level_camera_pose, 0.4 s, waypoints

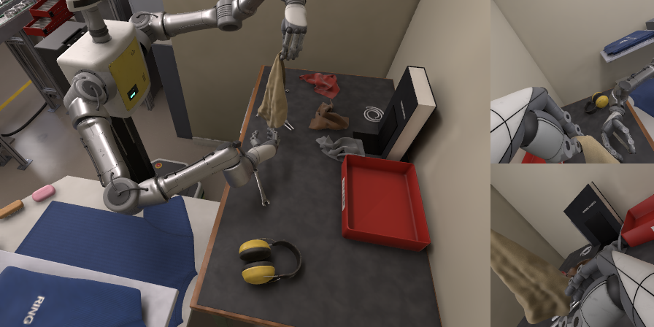R 61 756 748, -7 21 98, 100 0 7, 30, tips 15 27 134, 25 73 135, 6 74 135, -11 74 131. L 128 504 850, -12 97 -22, -11 21 97, 0, tips 18 -45 134, 26 -53 136, 6 -51 135, -11 -52 132. Base. Camera 1820, -1 78 62, 100 1 0
R515689437493521598600500507030t500500500i500500500m500500500r500500500 L532626463488597478489521597000t500500500i500500500m500500500r500500500 B500500500

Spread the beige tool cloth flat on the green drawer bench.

R515689437494522597600500506029m500499500 L531626463490599495492504600000t501483494i497510496m500504497 B499500500
